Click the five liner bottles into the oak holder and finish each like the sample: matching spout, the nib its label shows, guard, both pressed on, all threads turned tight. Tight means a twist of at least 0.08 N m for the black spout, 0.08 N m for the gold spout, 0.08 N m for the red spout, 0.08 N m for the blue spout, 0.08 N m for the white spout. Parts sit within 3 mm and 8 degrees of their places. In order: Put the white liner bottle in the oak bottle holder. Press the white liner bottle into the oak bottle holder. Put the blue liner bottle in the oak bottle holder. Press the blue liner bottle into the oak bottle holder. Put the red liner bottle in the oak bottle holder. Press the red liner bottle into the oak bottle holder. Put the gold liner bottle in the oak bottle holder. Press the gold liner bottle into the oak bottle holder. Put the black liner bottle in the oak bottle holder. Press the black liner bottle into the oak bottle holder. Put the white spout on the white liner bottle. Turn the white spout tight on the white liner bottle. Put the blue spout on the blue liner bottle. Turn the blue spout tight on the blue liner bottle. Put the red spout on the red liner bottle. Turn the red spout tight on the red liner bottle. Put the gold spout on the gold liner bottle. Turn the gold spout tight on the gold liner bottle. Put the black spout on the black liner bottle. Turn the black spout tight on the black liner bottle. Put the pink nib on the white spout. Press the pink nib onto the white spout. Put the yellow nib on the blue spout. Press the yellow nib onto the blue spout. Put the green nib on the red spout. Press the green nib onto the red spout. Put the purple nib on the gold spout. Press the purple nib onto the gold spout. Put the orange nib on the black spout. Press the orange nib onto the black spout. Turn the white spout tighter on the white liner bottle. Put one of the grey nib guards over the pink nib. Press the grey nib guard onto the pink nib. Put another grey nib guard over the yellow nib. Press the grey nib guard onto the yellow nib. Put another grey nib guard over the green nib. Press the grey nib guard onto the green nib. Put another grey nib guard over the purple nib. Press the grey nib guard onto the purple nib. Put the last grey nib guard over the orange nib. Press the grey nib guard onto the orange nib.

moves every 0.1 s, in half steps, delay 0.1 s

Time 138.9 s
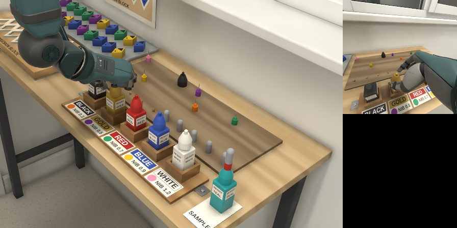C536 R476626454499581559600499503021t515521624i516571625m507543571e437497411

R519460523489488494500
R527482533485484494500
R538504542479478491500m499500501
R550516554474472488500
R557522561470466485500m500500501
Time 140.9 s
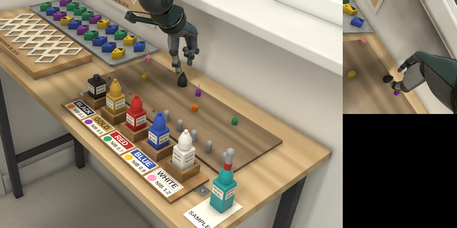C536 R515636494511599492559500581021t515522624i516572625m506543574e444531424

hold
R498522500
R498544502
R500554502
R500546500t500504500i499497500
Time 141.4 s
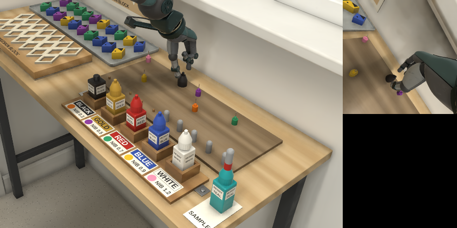C536 R514643494511599492559500581021t515522624i516572625m506543574e444538425

R500528498
R500510500t501504500i500497500
R500504500t500504500i500496500
hold
Rt500503500i500496500
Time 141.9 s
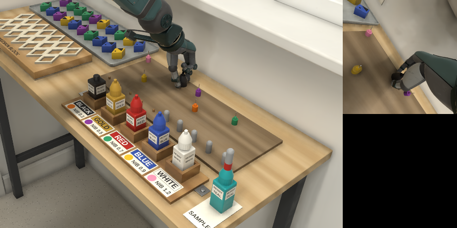C536 R514648494511599492559500581013t515527624i515567625m507543574e444542425

Rt500504500i500496500
R498498500t500499500i501500500
R487486494t500503499i500496499m500500499
R474472486500498500500t501507498i501493498m500500497
R447460474500496500500
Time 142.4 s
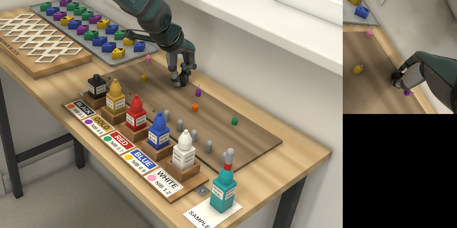C536 R513646494511599492559500581011t515528624i515566625m507543574e444535425

R423458462500496500500i501493498m500500497
R404456455500494500500m500500497
R394456449498492500500m500500497
R391456447498492502500t500507499i501494499m500500497
R391458447498492502500
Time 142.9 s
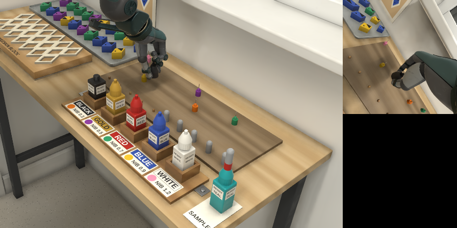C536 R490635482512599493554499584010t516529624i515565625m507544569e435508422

R394462449498492502500m500500497
R402466453498492502500
R423478464500492502500m500500497
R443490475
R470498487m500501498
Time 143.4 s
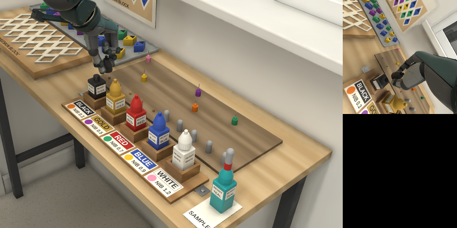C536 R466626470513599494548499588010t515529624i516565625m507544565e426493419

R490500497498498502500
hold
hold
R498508500
R498514500502502500500
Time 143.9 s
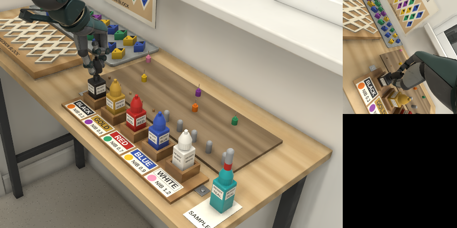C536 R463626469512599493547501588011t515529624i516565625m507545564e425493419

R500516500
R500512500502504502500
R502506498506518511500
R504502499515536521500
R507500497520544525500
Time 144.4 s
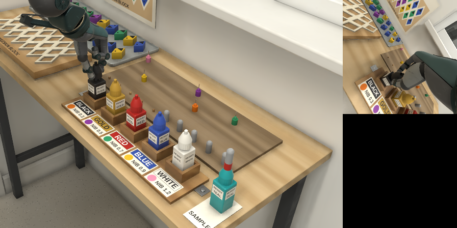C536 R463630469506600496556500583011t515529624i516565625m507545564e427495420

R507500495521546523500
R505502495523546522500t502508498m500501499
R503502494525542520500t502506499i500496499m500500499
R503500496516526513500t501502500i500499500m500499500
R502498498505510505500t500499500i500501500m500499501
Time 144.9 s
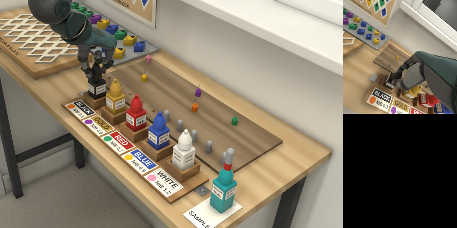C536 R463630469488598519584500554011t514529625i516565625m507545563e429496419

Rt500497500i500503500m500500501
Rt500495500i500505500
Rt501494500i500506500m500499505
Rt501496500i500504500m500500506
Rm500500506
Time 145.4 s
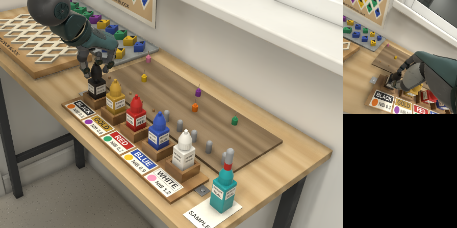C536 R463629469488597520585500553020t514522625i516571625m507544566e429496419

R499502504498498500500m499500506
R504506525486486500500
R509510546473472502500
R517510547467468501500
R525506536469468503500t500504499m500500501
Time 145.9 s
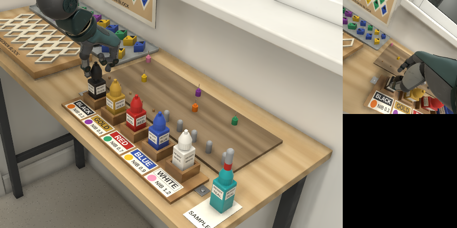C536 R464631475485599505577508563025t515517625i516572625m506543573e428498422

R532506517469472503500t498507499
R533506499473474504500t494509499
R522504477483486504500t490505499
R505502464t489499500
R483502465498500500500t492495500
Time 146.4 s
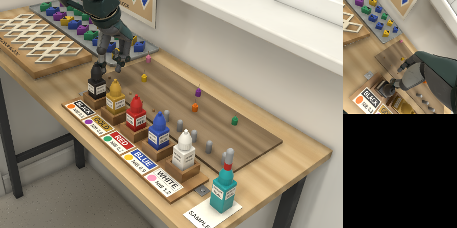C536 R471632475483597481563525573013t516529623i516572625m506543574e431502422

R469502475500498500500t496493501
R464502495500496500500t499493501
R466502511500494500500t503493501
R478500527500494500500t506496501
R493500535500494500500t508500501
